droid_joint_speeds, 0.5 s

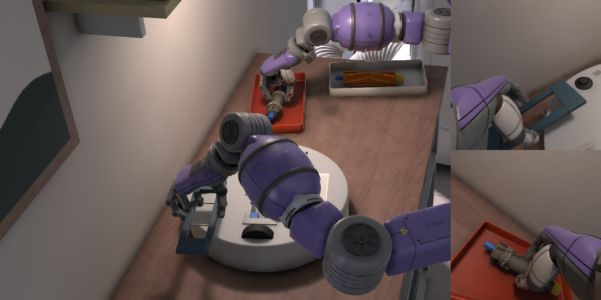R joints 114 50 -74 70 -110 59 -163, 694 -327 37, 0 0 -100, 100 7 0, 19, tips 15 23 124, 16 69 125, 6 45 63, -10 42 56. L joints 126 44 -75 86 61 -83 51, 664 232 138, 0 0 -100, -98 -20 0, 54, tips 15 -12 125, 24 -81 125, 6 -81 125, -11 -43 56. Torso joints 286. Base. Camera 152 1186 1064, 34 -73 -59, -93 -35 -11

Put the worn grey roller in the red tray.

[-0.02, 0.00, 0.00, 0.00, -0.01, -0.02, 0.00, 0.76, -0.002, -0.032, 0.005, -0.001, 0.030, 0.005, 0.000, 0.000, 0.000, 0.000, 0.000, -0.001, 0.00, 0.00, 0.00, 0.00, 0.00, 0.00, 0.00, 0.59, 0.000, 0.000, 0.000, 0.000, 0.000, 0.000, 0.000, 0.000, 0.000, 0.000, 0.000, 0.000, 0.000, 0.000, 0.000, 0.000]
